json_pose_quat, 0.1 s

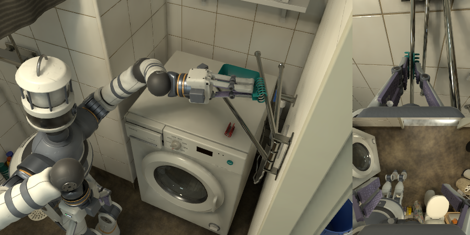R 344 -220 277, 0 0 -100, 0 -100 0, 120. L 616 155 541, 98 18 12, 12 3 -99, 14. Camera 713 -452 1071, -30 62 -73, 91 42 -1
{"right": {"position": [0.344, -0.220, 0.277], "rotation": [0.000, -1.000, 0.000, 0.000], "gripper": 0.120}, "left": {"position": [0.616, 0.155, 0.541], "rotation": [0.578, -0.506, 0.428, -0.476], "gripper": 0.014}}

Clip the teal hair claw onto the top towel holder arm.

{"right": {"position": [0.345, -0.220, 0.277]}, "left": {"position": [0.618, 0.156, 0.541], "rotation": [0.580, -0.507, 0.426, -0.475], "gripper": 0.008}}
